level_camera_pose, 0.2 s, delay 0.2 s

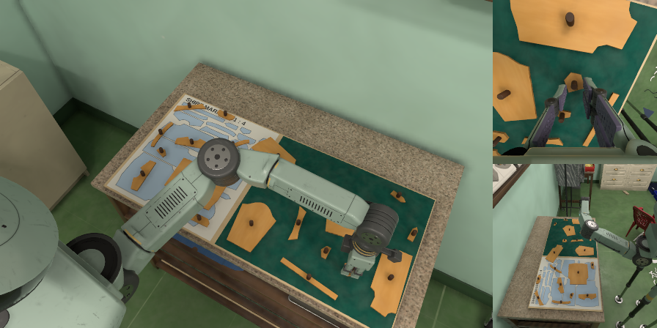R 256 992 337, 0 100 0, -31 0 -95, 28. Base. Camera 1042, -1 84 55, 100 2 0
R564748334500600500469500405028 B500500500

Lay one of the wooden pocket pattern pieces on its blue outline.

R564750334500600500469500405000
